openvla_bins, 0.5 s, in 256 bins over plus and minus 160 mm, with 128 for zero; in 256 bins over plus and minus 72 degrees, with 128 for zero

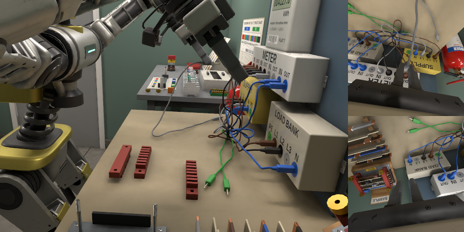R 105 -72 437, 61 76 23, 4 -32 95, 21. L 97 -169 796, 60 77 21, 8 -32 94, 12. Base. Camera 334, 4 -95 -32

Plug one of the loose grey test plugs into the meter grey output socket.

128 128 128 128 128 128 48 146 158 48 128 126 127 1 128 128 128
